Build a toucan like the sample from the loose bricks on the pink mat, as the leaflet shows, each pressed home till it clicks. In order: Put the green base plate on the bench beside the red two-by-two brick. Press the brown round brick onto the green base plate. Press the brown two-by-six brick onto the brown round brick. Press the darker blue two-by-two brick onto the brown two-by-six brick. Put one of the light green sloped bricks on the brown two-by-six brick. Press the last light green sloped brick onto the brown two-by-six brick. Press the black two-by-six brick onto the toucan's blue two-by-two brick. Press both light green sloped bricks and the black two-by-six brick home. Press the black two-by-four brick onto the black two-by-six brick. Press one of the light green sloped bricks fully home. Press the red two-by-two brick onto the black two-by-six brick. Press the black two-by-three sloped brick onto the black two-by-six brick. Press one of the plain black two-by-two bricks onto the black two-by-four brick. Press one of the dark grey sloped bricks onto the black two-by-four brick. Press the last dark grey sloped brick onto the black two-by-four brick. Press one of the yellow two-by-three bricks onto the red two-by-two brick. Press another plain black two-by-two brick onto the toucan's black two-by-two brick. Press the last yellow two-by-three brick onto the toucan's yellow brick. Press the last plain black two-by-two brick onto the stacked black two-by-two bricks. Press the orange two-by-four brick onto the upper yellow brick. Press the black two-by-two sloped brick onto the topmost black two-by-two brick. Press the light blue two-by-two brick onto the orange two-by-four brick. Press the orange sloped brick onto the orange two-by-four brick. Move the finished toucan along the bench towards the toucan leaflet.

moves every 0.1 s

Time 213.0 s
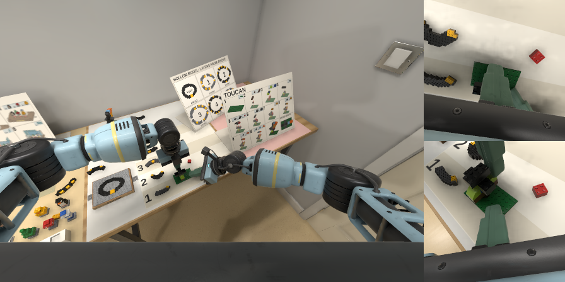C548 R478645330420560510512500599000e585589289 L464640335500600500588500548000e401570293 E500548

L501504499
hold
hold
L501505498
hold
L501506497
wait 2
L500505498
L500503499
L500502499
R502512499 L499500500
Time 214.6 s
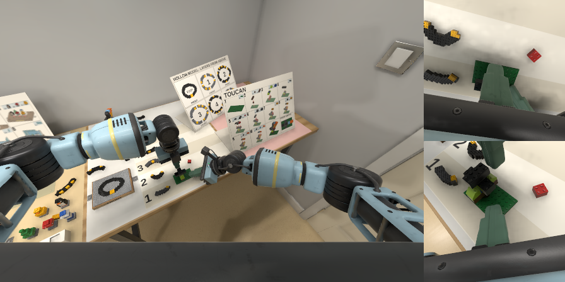C548 R478645330421560510512500599000e585588289 L464636335500600500588500548000e400568292 E500548

R502502499 L499487501
R505497499 L500496501
R514489498
R522479497
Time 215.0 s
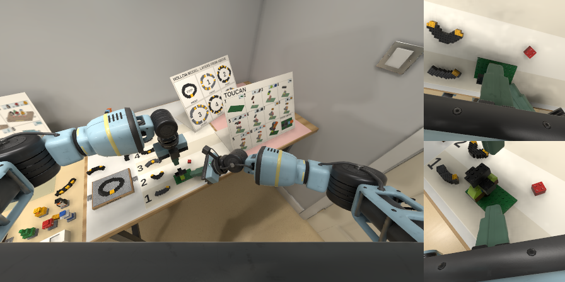C548 R481643329422562509512500599000e588586289 L464632335500600500588500548000e400566292 E500548

R523468497
R519458496 L500500499
R512454489 L502488497500502501500
R508457480e521474501 L505475493500505501530e499485503
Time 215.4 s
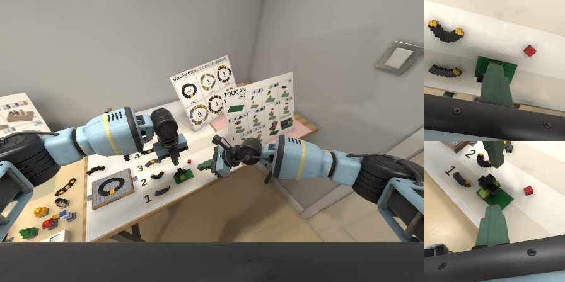C548 R489626327422562510512500599000e600577289 L464630335500600500588500547000e400565293 E500548

R508464468 L514469484500511500500e500483504
R510473458 L521470474499516500500e503486505
R512480452499499500500 L528474467499518500500e508490506
R512485451 L530480464499518500500e512493507
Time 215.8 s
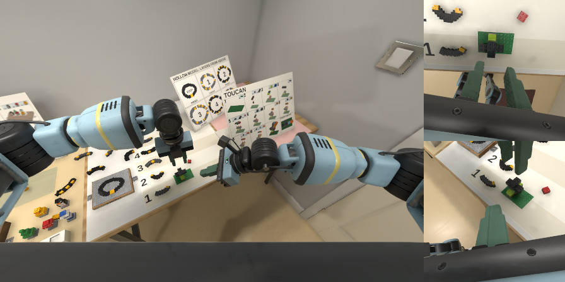C548 R493613310422562510512500599000e610570286 L472617325500600500596500527030e401559295 E500548

R512487451500499501500 L531484464500518500500e516494508
R512490452 L530487465499517500500
R510492461500499500500 L524490471499514500500
R506495473 L517494480500510500500
